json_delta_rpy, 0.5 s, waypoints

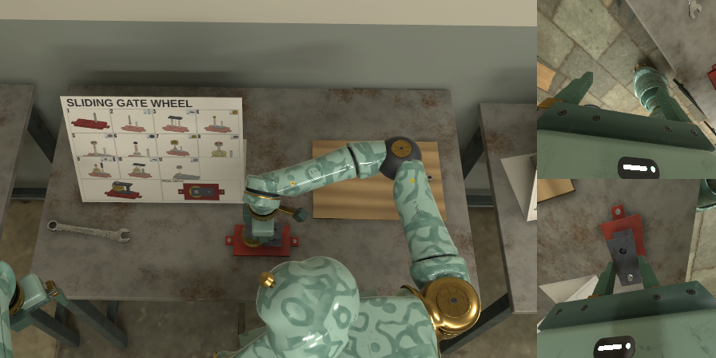R 425 -2 927, 0 0 -100, -94 34 0, 39. L 319 486 1142, 0 0 -100, 23 -97 0, 110. Base. Camera -62 150 2222, 42 -14 -90, -33 -95 0

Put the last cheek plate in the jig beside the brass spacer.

{"right": {"position": {"x": 0.0, "y": 0.5, "z": -5.3}, "rotation": {"roll": 0.0, "pitch": -0.1, "yaw": 0.0}, "grip": 0.45}, "left": {"position": {"x": -0.2, "y": 0.0, "z": 0.0}}, "base": {"forward": 0.1, "left": 0.2, "turn_left": 0.0}}
